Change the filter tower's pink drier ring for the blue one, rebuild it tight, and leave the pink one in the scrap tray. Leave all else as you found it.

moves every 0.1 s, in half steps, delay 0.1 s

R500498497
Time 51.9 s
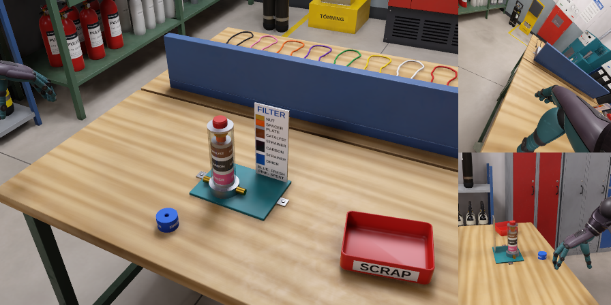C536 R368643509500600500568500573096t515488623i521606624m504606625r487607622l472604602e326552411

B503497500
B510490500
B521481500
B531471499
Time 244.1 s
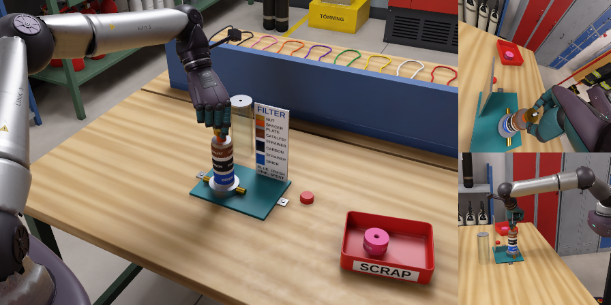C536 R486646476500600500540500409012t515528624i515565625m506545562r490543556l478542551e410577439

hold
Rt502512497i502488497
R498498499500490500500t500503499i500497499
R501498498500450500500t500498500i500501500
R501498498500402500500t500496500i500503500
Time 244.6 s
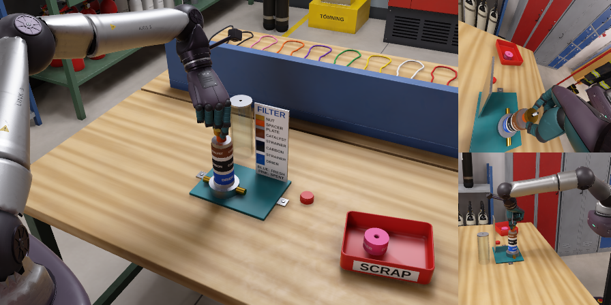C536 R486646476500600500543500410014t515527624i515566625m506545562r490543556l478542551e409576439

R501498498500364500500t500493500i500506500m500500501r500499501l500500501
R500498497500346500500t500493500i500508500m500499505r500498503
R500500497498338499500t500496500i500505500m500498507r500497505l501498505
R500502497500338497500m500498508r500498506l500499503
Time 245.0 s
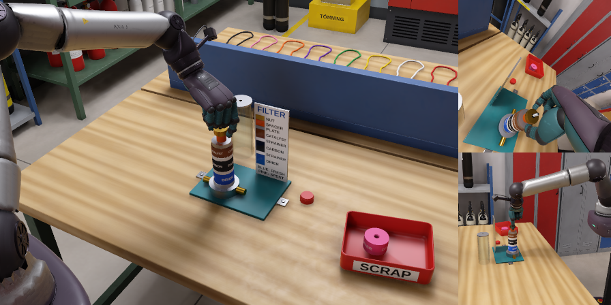C536 R487645476499600501590501456024t515520624i515573625m506544565r490542558l478541552e398561429

R498502499500348497500m500500506l500499502
R498502499501362498500m500500504l501498503
R497500500501376498500r500500502l501499504
R499498502503392500500m500500502r500500502l501499503
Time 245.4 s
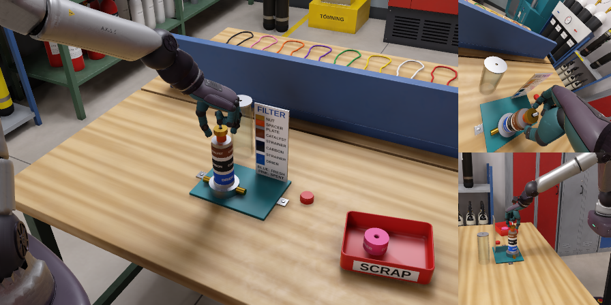C536 R487646476499600499594502533025t515519624i515574625m506543573r490540563l479539557e410543415

R500494503504404498500r500500502e649442406
R500492503504412498500r500500502l500500501
R500492503504416498500e648478411
R500494503503416500500e651494410
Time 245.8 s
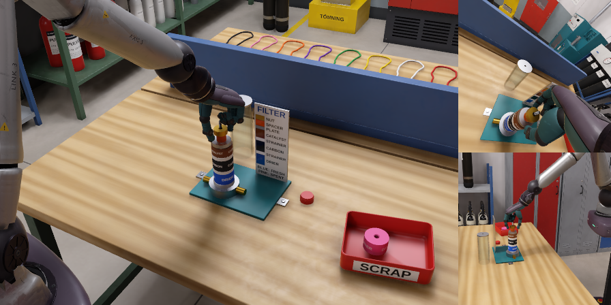C536 R487647476499600499565501576025t515519624i515574625m506543574r490540566l479539559e433535401

R500492503503416500500
R502492504502414501500e634522423
R501492506503406502500e632538429
R499494504503384502500
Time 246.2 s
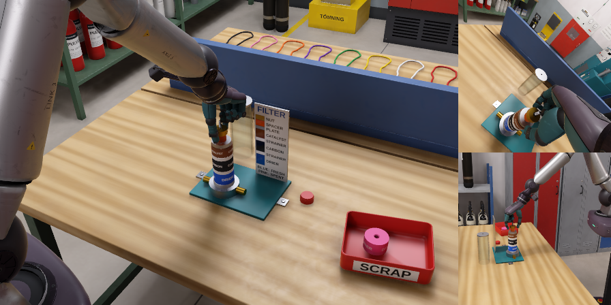C536 R487646476501600498526502597025t515519624i515574625m506543574r490540566l479539560e453537390

R499494504503362502500
R500494503503346502500
R502494501503338502500
R500496500502336504500
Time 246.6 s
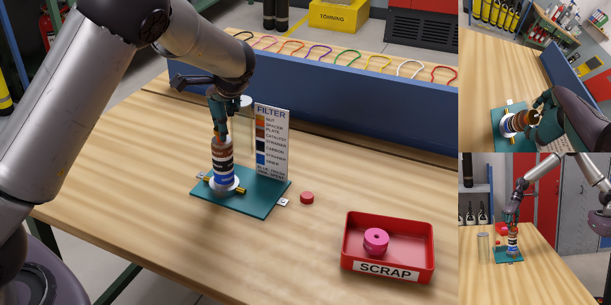C536 R486646477501600499456502590025t515519624i515574625m506543574r490540566l479539560e473551386

R501498498500336503500
R500500497498336503500
R498502496498354503500t500509500i500491500
R498502496496400502500t500511500i500489500
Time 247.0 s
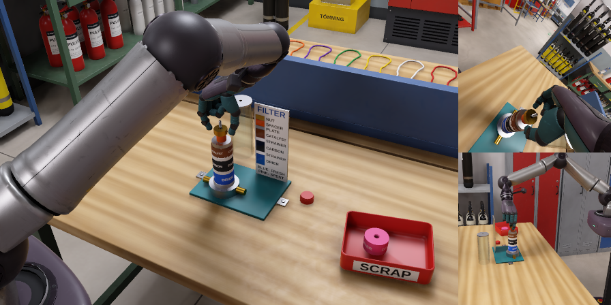C536 R486645477501600501403501524024t515520624i515574625m506543574r490540566l479539560e480569399

R498500496496448502500t500511500i500489500
R498500496497482500500t500499500i500497500
R497500498499516502500t500504498i501495498m500500499r500500499l500500499
R498500499500564500500t501511497i502488496m500500497r500500497l501500497
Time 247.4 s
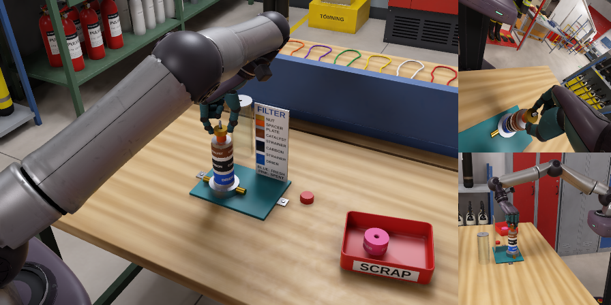C536 R486646477500600500400500493015t515526625i515566626m506543574r490540566l479539560e479574405

R501500498500610500500t502519494i503483494
R501498498500642500500m500500497r500500497l501501497e493394395
R500498497500658500500t504519495i503483495m500500497r500500497l501501497
R501498496502664501500m500500497r500500497
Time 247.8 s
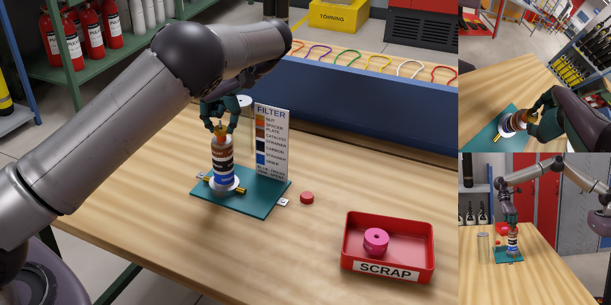C536 R487646477501600500410501544012t513527623i516564625m507544571r490540563l479539556e479561391

R499498494502666501500m500500497r500500497l500500498
R500500493502666501500t505520494m500500497r500500497l500500498
R497500493503658500500
R497500493503636500500t507520494m500500497r500501498l500501498
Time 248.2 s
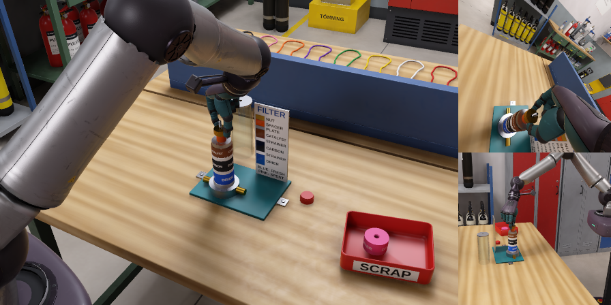C536 R487646477500600499476501597012t512527624i516563625m507544567r490540559l479540553e466543385

R496498495503614500500
R496500495501598498500e358460567
R495500497501590498500t507519495i502483494m500501498r499501499l500501499
R494500498501584498500e347492583
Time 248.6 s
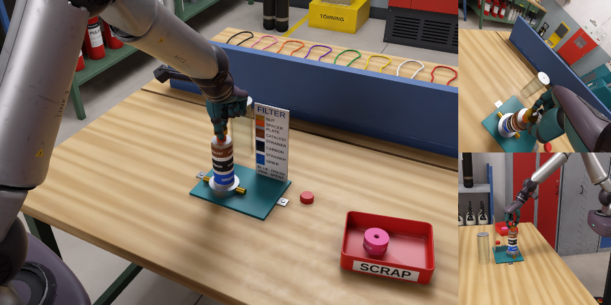C536 R487646476499600499537501593011t513528623i516565625m507544565r490541557l479541552e445535394

R494498498501582498500e343506585
R494498501501582498500t506517495r500501499e347522583
R494498501501586498500e348538584
R494500501500598497500
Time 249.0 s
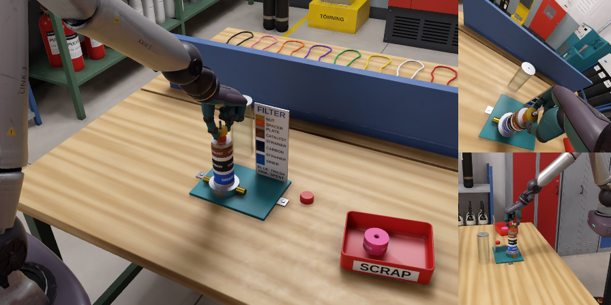C536 R487646476499600500573501569012t515529624i515565625m507545563r490542556l478541551e422537407

R494498501500608497500
R493498503500624497500e356606597
R495496504501640496500
R494496505501654496500
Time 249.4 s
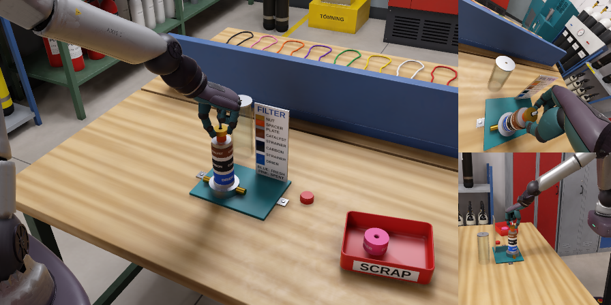C536 R487646475498600500598502518012t517528624i515565625m507545563r490542556l478541551e401550422

R494498505501662496500t502518495r500501500
R495498507500664497500
R497498505500664497500
R497498505498634499500
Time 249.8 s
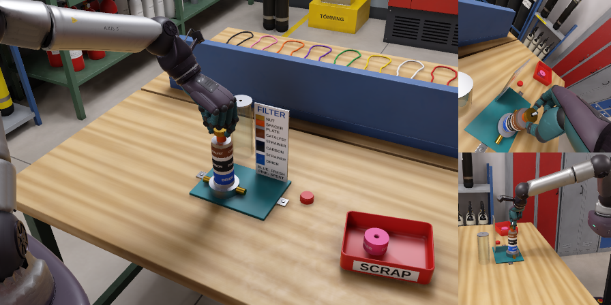C536 R486646476500600501579501438012t514528624i515565625m507545563r490543556l478541551e401570435

R498498503498588499500
hold
R500498500
hold
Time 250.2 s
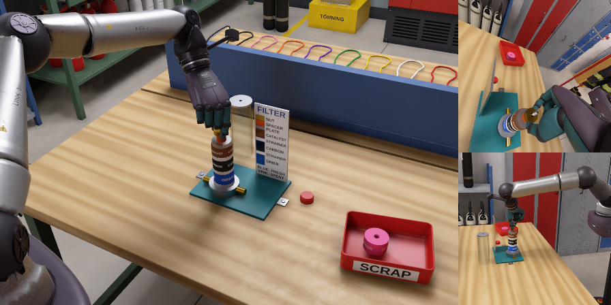C536 R486646476501600500541500409012t514528624i515565625m507545563r490543556l478541551e410577439

hold
Rt504517495
R503498500500498500500t502508498i501492498
R503498500500490500500t500499500i500501500
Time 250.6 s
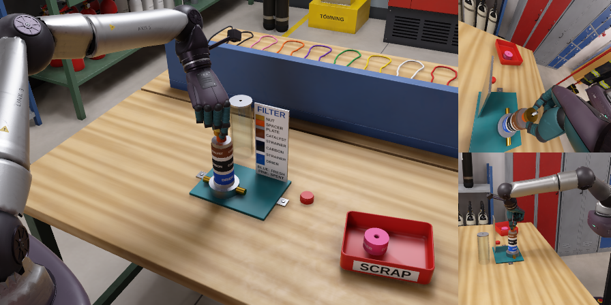C536 R486646476500600500540500408012t515528624i515565625m507545563r490543556l478541551e410577439

R503498500500450500500t500498500i500502500
R503498500500402500500t500496500i500504500
R501498498500364500500t500493500i500507500m500499503r500499502l500499501
R501500498500346500500i500507500m500499507r500497504l500499503
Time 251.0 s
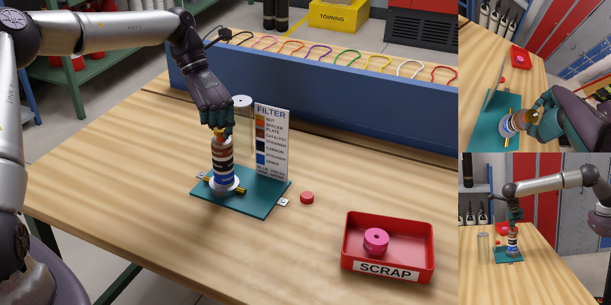C536 R486646476500600501572501430019t515523624i515570625m507544564r490543557l478541551e402570435

R500500497498338499500i500504500m500498507r500498506l501497504
R500502497498338499500t501499500m500500506r500499503l501499505
R498502499500348497500m500500504r500500502
R498502499501362498500m500501503r500500502l500500502
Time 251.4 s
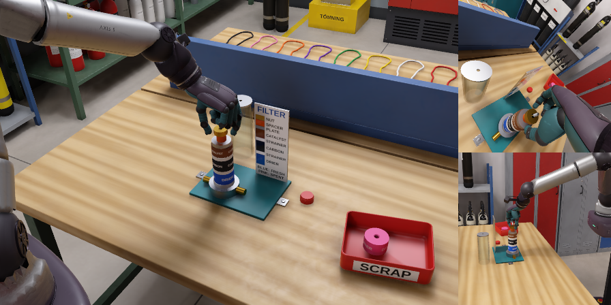C536 R487646476499600499600501507025t515520624i515575625m507543572r490540562l479539556e401551422

R499500502501376498500l500500502
R499496502503392500500r500500502e647420405
R500494503504404498500m500500501r500500502l500500502
R500492503504414498500r500500502e648460411
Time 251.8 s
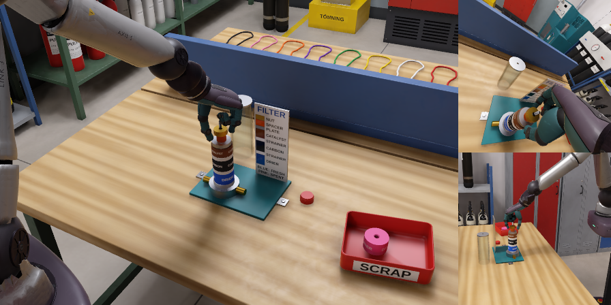C536 R487647476499600498577502564025t515520624i515575625m507544574r490540564l478539559e422538408

R500494503504418498500r500500502e651478410
R500494503503418500500e651494410
R500494503502416501500e646510414
R502492504502414501500e635522421
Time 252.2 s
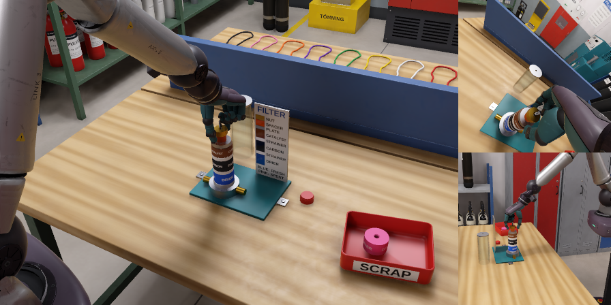C536 R486647476500600498542502591025t515520624i515575625m507544574r490540566l478539559e444535395

R502492504503404502500e636538427
R499494504503384502500
R499494504503362502500
R500494503503346502500
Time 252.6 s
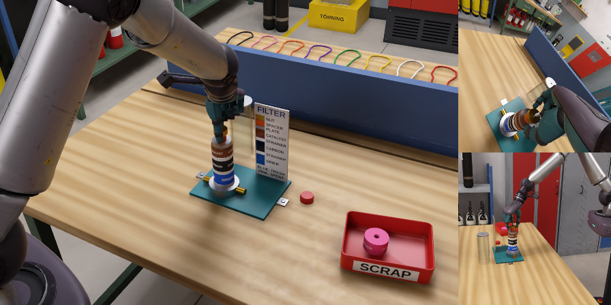C536 R486647477501600498486502599025t515520624i515575625m507544574r490540566l478539559e464543386

R502494501502338504500
R501496498502336504500
R501498498499336504500
R500500497498336503500
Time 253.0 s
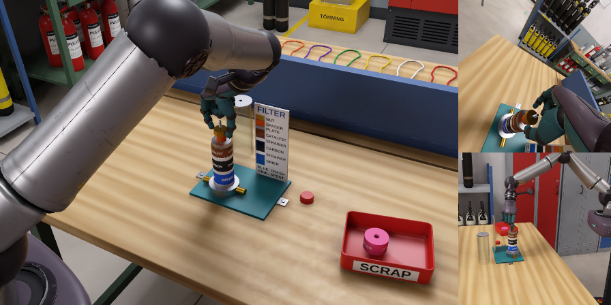C536 R486646477502600500416501554025t515520624i515575625m507544574r490540566l478539559e479560391

R501500496498356503500t500509500i500491500
R498500496498402503500t500511500i500489500
R498500496t500511500i501488500
R498500496497482500500t500502500i500497500
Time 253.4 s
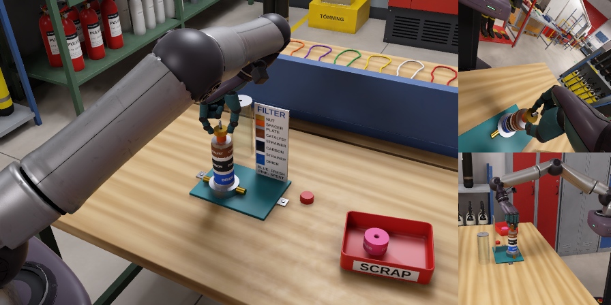C536 R486646477500600501400500495013t515527625i515566626m507544574r490540566l478539559e480573404

R497500498498514499500t500505498i501494498m500500499r500500499l501500499
R498500499498564499500t501513496i502487496m500500497r500500497l501500497
R500500500500610500500t502519494i503482494
R501498498500642500500m500500497r500500497l501500497
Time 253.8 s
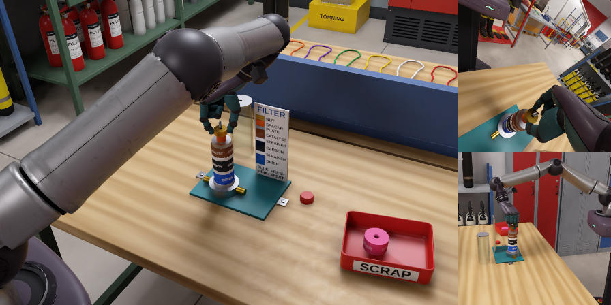C536 R486646477501600500401501517012t515527624i516565625m507544572r490540564l479539557e481569399

R500498497502658501500t503520494i503481494m500500497r500500497l501500498e470384396
R501498496502664501500i502482494m500500497r500500497l500500498
R501500496502666501500m500500497r500500497l500500498
R499500494502666501500
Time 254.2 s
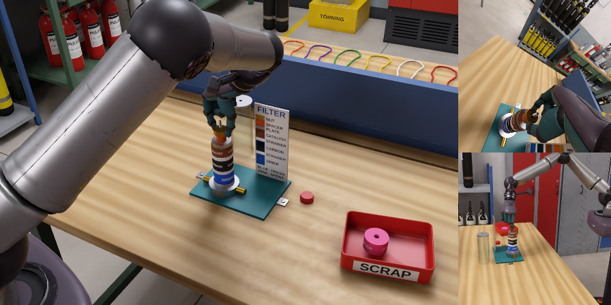C536 R487646477500600499447501585012t514527624i516564625m507544568r490540560l479539554e474552385

R499500494503656500500m500500497r500501497l500501498
R499500494501634498500
R498500496502612497500t506521494m500500497l500501498
R498500496501596498500t506520494m500500497r499501498e360458568
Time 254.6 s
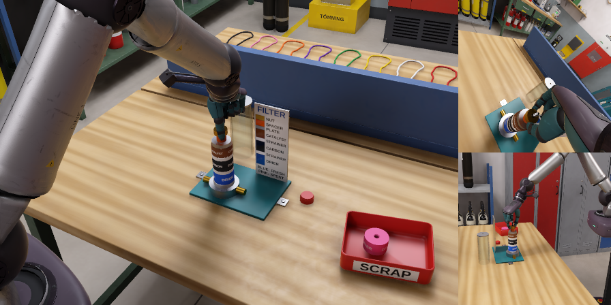C536 R487646477500600499519501598012t513528624i515565625m507544565r490541558l479540552e455538389

R497500498501588498500
R497500498501584498500i503481494m500501499r500501499l500501499e351490581
R496500499501582498500
R496498499501582498500r500502499e349522583
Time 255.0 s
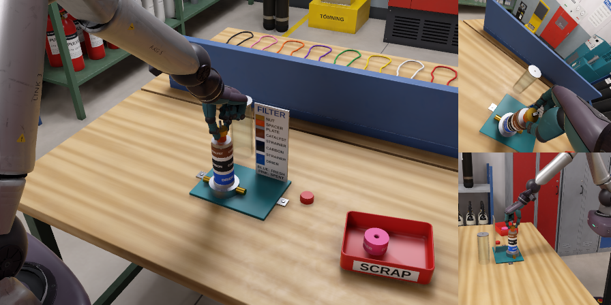C536 R487646476499600499561501579012t515528624i515565625m507545563r490542556l478541551e433535401

R496500499501586498500e349538583
R496500499500596497500
R496498499500608497500
R496498502498624496500t502518495
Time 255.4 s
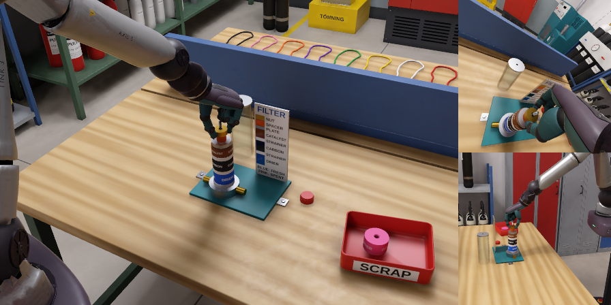C536 R487646476498600500591501541012t517528624i515565625m507545563r490543556l478541551e411542414

R496498502498640496500
R496498502498654496500e433636600
R493498503500660497500
R493498503500664497500t502520494
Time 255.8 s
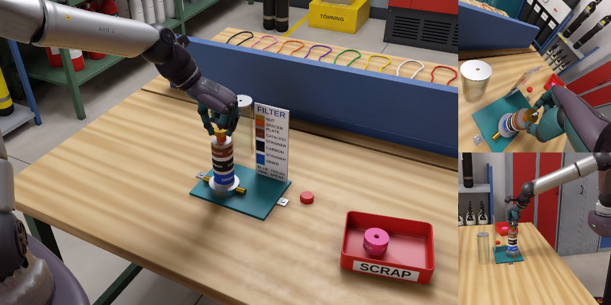C536 R487646476499600501594501466013t515527624i515564625m507545563r490543556l478541551e397561429

R493500503498664499500
R494498501496634499500
R496498502497586500500
R497498500497542500500
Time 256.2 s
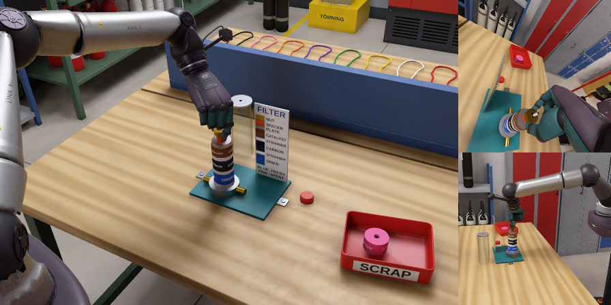C536 R486646476500600501546500411012t514528624i515565625m507545563r490543556l478541551e408576439

hold
hold
hold
Rt503519494i503482494
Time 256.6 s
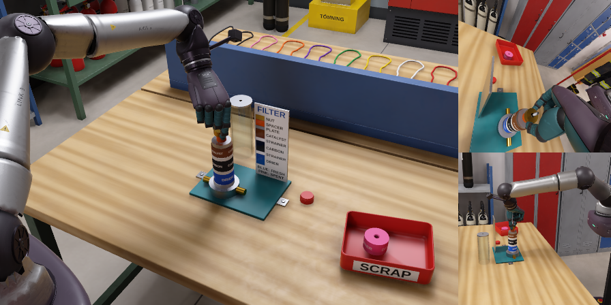C536 R486646476500600500540500408012t515528624i515565625m507545563r490543556l478541551e410577439

Rt501509498i501491498
R500498500500490500500t500499500i500501500
R500500500500448500500t500497500i500502500
R501500498500402500500t500496500i500504500
R500500497500364500500t500492500i500508500m500499503r500498502l500499501
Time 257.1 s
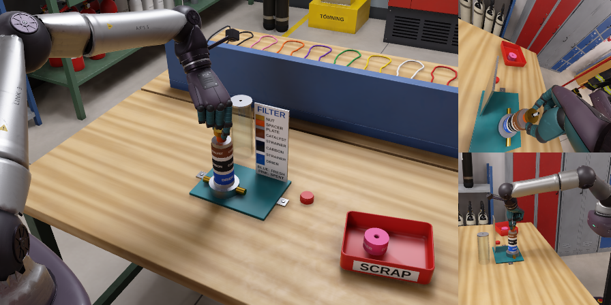C536 R486646476500600501558500418017t515525624i515568626m507545563r490543556l478541551e406574438

R501498496500346500500t500494500m500499507r500499504l500499503
R501500496498338499500i500504500m500498507r500498507l501498506
R500500497500338497500t500499500m499500506l500500504
R498502499500348497500m499500504r500500504l500500502
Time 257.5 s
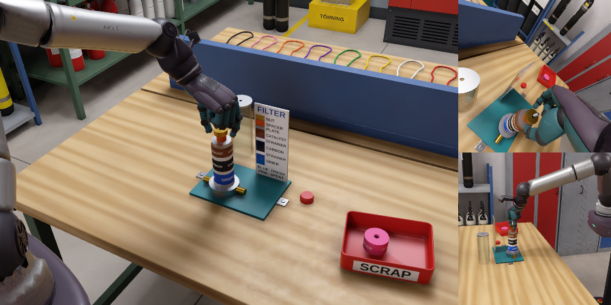C536 R487646476499600500599501487025t515519624i515574626m507543571r490541562l478540556e398556426

R498502499501362498500m500501503r500500502l500500502
R499500502501376498500m500500502r500500502
R499496502502392497500r500500502e644422405
R500494503504406498500m500500501r500500502l500500502e643444410
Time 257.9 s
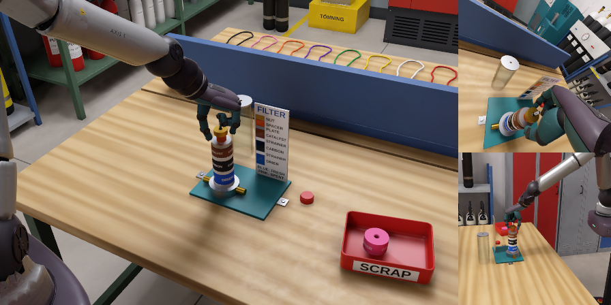C536 R487647476499600498585502553025t515519624i515575626m506543574r490541565l478540558e416540412

R499494502504414498500r500499501
R500494503503418500500l501500501e648478411
R502494501503418500500
R502492504503416500500e644508416
